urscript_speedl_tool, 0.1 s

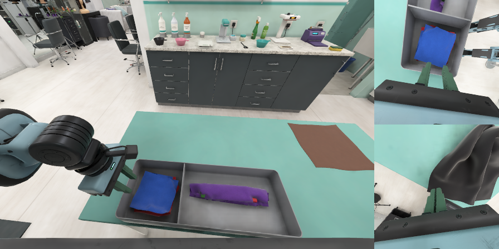R 720 486 7, 0 100 0, 77 0 64, 2. L -167 395 147, 25 97 0, -11 3 -99, 28. Base. Head 0 46. Camera 1347, 0 72 70, 100 0 0

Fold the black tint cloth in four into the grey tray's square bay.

speedl(in_tool([0.004, -0.003, 0.003, 0.00, 0.00, 0.65]), a=5) # right
rq_move(239) # right
speedl(in_tool([0.000, 0.000, 0.000, 0.00, 0.00, 0.00]), a=5) # left
rq_move(190) # left
set_base([0.000, 0.000, 0.00])
set_head([0.00, 0.00])
